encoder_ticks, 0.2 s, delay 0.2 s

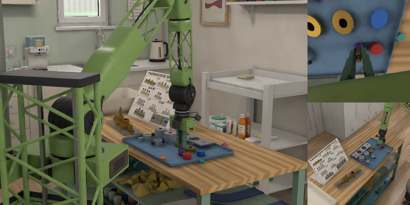R joints 17 46 130 2 5 11, 643 -183 38, 0 0 -100, -50 -86 0, 17. Torso joints 726. Base. Camera -1179 -705 628, 92 33 -20, 34 -94 0
2246,2568,3522,2069,2100,2172,17,726,0,0,2048

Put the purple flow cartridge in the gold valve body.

2232,2536,3513,2059,2142,2191,9,726,0,0,2048
